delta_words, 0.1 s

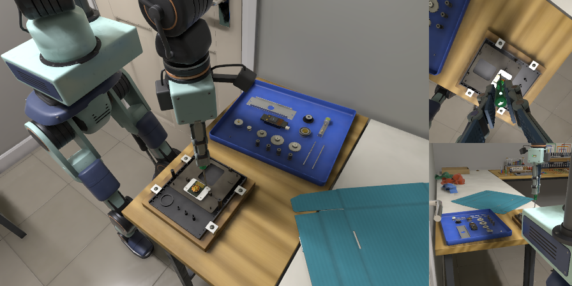R -51 418 342, 0 100 0, 19 0 -98, 16. Base. Camera 585, -5 75 65, 100 6 0

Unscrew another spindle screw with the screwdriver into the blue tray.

R right 0 cw 30 close 16 B500500500
